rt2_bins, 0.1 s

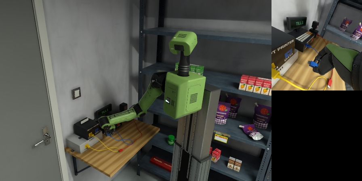R 323 -484 127, 10 -23 -97, -89 -46 2, 11, tips 14 33 124, 22 60 126, 4 58 125, -13 54 122. Base. Camera 852 789 1057, -49 -79 -38, -85 52 1

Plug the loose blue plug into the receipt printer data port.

0 129 127 128 128 129 128 255 128 128 128 128 128 128 128 128 128 128 128 128 128 128 128
